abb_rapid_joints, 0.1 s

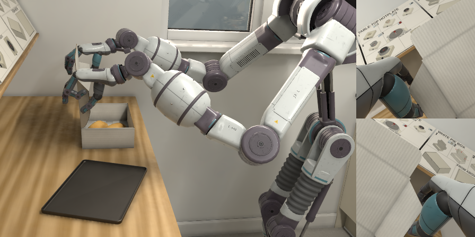R joints 51 16 -19 84 28 -51 0, 926 -132 1049, 44 17 -88, 84 27 47, 44, tips 22 25 154, 30 90 155, 6 90 154. L joints 43 25 -18 100 9 -60 27, 856 252 1050, 46 0 -89, -89 -5 -46, 26, tips 21 -26 152, 22 -90 155, 9 -54 93. Torso joints 545. Base. Camera 567 1588 1507, -3 -94 -34, -100 1 6
T_ROB_R: MoveAbsJ [51.5,16.1,-18.9,83.8,28.0,-51.2,0.3], vmax, fine, tool0;
T_ROB_R: g_MoveTo 44.2;
T_ROB_R: Set_thumb [21.9,25.3,153.6];
T_ROB_R: Set_index [29.6,89.6,154.9];
T_ROB_R: Set_middle [6.0,90.3,154.4];
T_ROB_L: MoveAbsJ [42.8,25.2,-17.7,99.6,9.2,-60.4,26.8], vmax, fine, tool0;
T_ROB_L: g_MoveTo 25.8;
T_ROB_L: Set_thumb [21.2,-25.9,152.3];
T_ROB_L: Set_index [22.1,-89.7,154.8];
T_ROB_L: Set_middle [8.5,-54.4,92.7];
Set_torso [545.4];
Set_base [0.0,0.0,0.0];

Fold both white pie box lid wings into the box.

T_ROB_R: MoveAbsJ [49.6,16.3,-18.9,87.4,27.2,-52.6,1.5], vmax, fine, tool0;
T_ROB_R: g_MoveTo 43.8;
T_ROB_R: Set_thumb [23.9,26.3,153.6];
T_ROB_R: Set_index [29.6,89.8,154.9];
T_ROB_R: Set_middle [6.0,90.7,154.5];
T_ROB_L: MoveAbsJ [41.5,24.5,-17.9,102.2,8.0,-62.3,27.9], vmax, fine, tool0;
T_ROB_L: Set_thumb [25.1,-25.8,153.3];
T_ROB_L: Set_index [22.0,-90.0,154.8];
T_ROB_L: Set_middle [8.5,-54.5,93.1];
Set_base [-0.1,-0.1,0.0];
